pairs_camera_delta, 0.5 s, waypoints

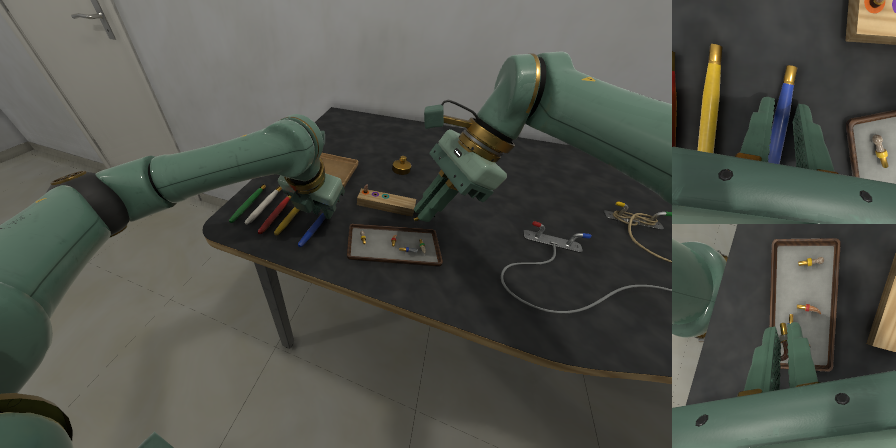R 150 -22 458, -42 69 58, -14 -69 71, 9. L -29 -29 586, 17 41 89, 88 34 -33, 20. Camera 414, 0 -72 -70

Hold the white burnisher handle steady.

R: position x=+0 y=+0 z=+0 rotation rx=+0.1 ry=+0.0 rz=+0.0 grip=-9 | L: position x=-68 y=-40 z=+11 rotation rx=+0.8 ry=-1.2 rz=-2.4
